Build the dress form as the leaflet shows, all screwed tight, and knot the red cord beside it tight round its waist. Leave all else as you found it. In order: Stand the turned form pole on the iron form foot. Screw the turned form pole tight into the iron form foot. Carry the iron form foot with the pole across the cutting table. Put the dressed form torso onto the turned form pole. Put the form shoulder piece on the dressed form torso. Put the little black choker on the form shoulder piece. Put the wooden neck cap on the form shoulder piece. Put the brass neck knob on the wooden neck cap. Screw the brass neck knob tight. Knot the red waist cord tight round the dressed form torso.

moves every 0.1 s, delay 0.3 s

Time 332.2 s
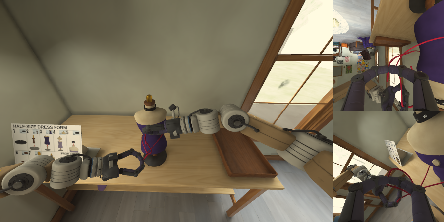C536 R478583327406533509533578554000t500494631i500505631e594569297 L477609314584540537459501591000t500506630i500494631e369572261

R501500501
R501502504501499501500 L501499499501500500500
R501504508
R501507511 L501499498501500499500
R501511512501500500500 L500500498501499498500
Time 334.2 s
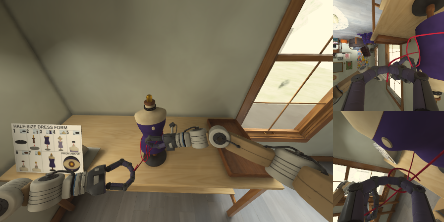C536 R476609334407534514537590524000t500494631i500505631e588583293 L469612304586533539458502591000t500506630i500494631e363569250

hold
L501499499
hold
hold
hold
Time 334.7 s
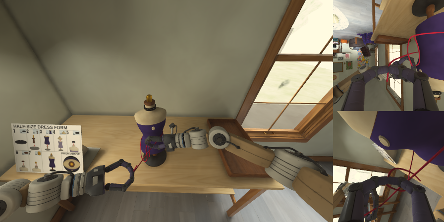C536 R476609334407534515537590523000t500494631i500505631e588583292 L469612304586533539458501591000t500506630i500494631e363569249

hold
hold
hold
hold
hold
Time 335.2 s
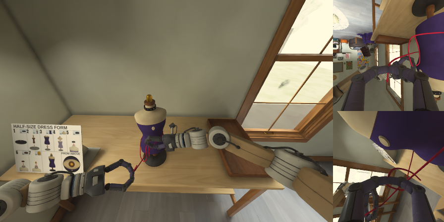C536 R476609334407535515537590523000t500494631i500505631e588583292 L469612304586533539458501591000t500506630i500494631e363569249

R501499499499500500500 L500499497
R501500500497502500500 L498499494500500499500
R501500500495504500500 L496500490
R500501499493505500500 L495501487500500498500
R500502500491507500500 L494501486501500498500
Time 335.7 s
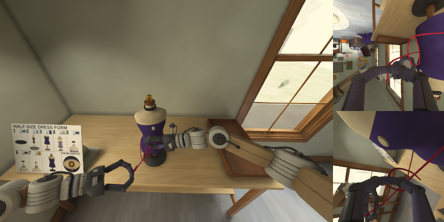C536 R476609334407535515537590522000t500494631i500505631e588583293 L468612303586533539458502591000t500506630i500494631e363569249

R500503501489508500500 L494502485501500498500
R500505500487508500500 L494503487
R500507499485509500500 L495504489501500499500
R500508498483510501500 L497506493
R499508498482511502500 L499508495500500499500
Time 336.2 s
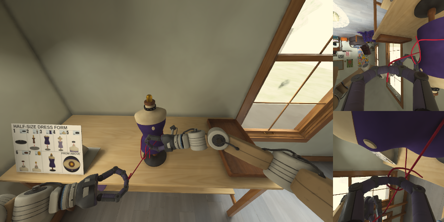C536 R476611335410538520539592501000t500494631i500505631e587585292 L465613297587530539458502591000t500506630i500494631e361566244

R499509498481511503500 L500508497500499499500
R500509498480512503500 L501509498
R500508497481512503500 L501508498501499500500
R499507497481512503500 L500507498501499500500
R499507496481512502500 L500507498
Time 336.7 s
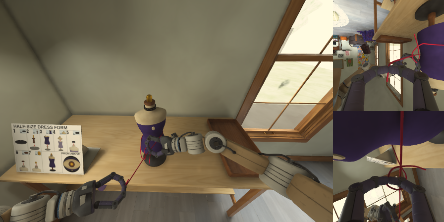C536 R475617334413543523533587463000t500494631i500505631e585589290 L463617294587528540457502590000t500506630i500494631e361567242

R499505496481512502500 L501506499
R499505496481513503500 L501506499500499500500e502503504
R499505495481513503500 L501506499
R500505495482513503500 L501505499501499500500
R500505496483512503500 L501506498
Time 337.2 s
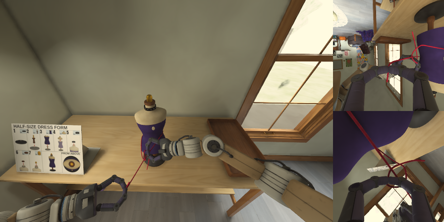C536 R474622333416548526516567428000t500494631i500505631e582593287 L463622294587528541456502590000t500506630i500494631e362570242

R499505496484512503500 L501505498
R499504497486510502500 L501504499
R500502497490507501500 L501503499500499501500
R500500497494504501500 L501502499
R501499498
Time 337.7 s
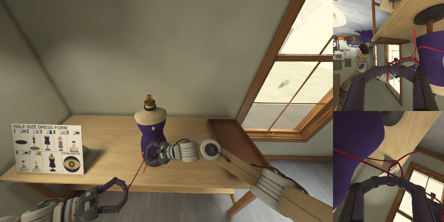C536 R474626332420553529493540409000t500494631i500505631e578597284 L463626294586527543456501590000t500506630i500494631e363572243

hold
hold
hold
hold
hold
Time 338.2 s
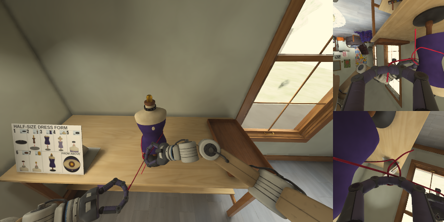C536 R473626331421554529488533406000t500494631i500505631e577598284 L463627294586528543455501589000t500506630i500494631e363573243

hold
hold
hold
hold
Rt500515487i500477480
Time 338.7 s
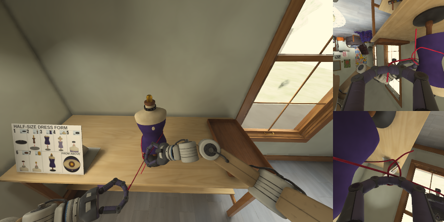C536 R474626331421554529488533406000t500494631i500505631e577598284 L463627294586528543455501589000t500506630i500494631e363573243

Rt500501495i500494492
Rt500486500i500515499
Rt500481501i500521499
Rt500479503i500523501
Rt500489501i500513501
Rt500497501
Rt500501500
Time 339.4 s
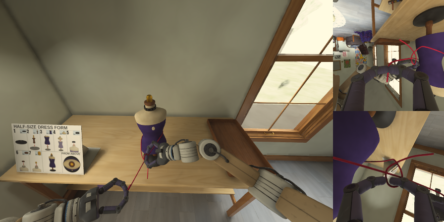C536 R474626331421554529488533406014t500483630i500514629e577598284 L463627294586528543455501589000t500506630i500494631e363573243

Rt500502499i500499501
hold
hold
hold
hold
